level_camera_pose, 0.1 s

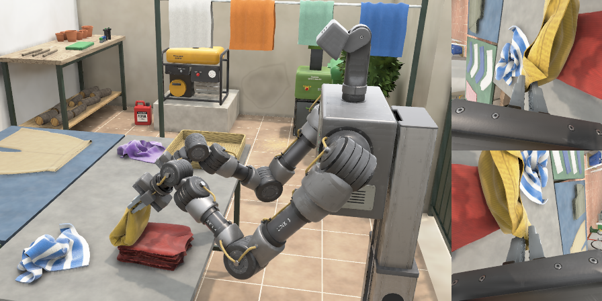R -240 714 1463, -73 68 -2, -68 -73 12, 8. L -274 716 1320, -68 69 26, 68 72 -12, 8. Base. Camera 923, 1 37 93, 100 -1 0
R440679616427568498432427512008 L431679580432569526568572488008 B500500500

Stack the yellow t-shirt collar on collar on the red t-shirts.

R444681615424565499436424512007 L436681579429565527565575489008
